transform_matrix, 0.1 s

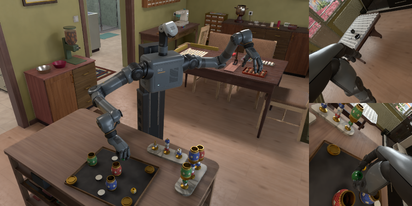R 505 -510 133, 0 0 -100, 93 37 0, 9, tips 16 29 123, 25 64 124, 6 45 64, -13 42 57. L 422 462 445, 0 0 -100, -100 0 0, 96, tips 17 13 122, 29 -106 123, 6 -107 125, -18 -107 121. Camera 1441 -857 1020, -76 43 -49, 49 87 2
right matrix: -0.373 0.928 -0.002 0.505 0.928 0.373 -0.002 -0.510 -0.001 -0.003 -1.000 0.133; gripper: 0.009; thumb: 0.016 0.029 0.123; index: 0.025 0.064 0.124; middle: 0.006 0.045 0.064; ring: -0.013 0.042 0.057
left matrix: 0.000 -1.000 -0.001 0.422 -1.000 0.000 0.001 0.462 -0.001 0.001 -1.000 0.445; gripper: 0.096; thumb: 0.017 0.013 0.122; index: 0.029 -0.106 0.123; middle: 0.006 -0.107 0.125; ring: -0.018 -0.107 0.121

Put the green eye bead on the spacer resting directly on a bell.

right matrix: -0.463 0.886 0.000 0.494 0.886 0.463 0.007 -0.457 0.006 0.003 -1.000 0.139; gripper: 0.000; thumb: 0.019 0.042 0.120; index: 0.024 0.052 0.120
left matrix: 0.000 -1.000 0.000 0.423 -1.000 0.000 0.000 0.462 0.000 0.000 -1.000 0.445
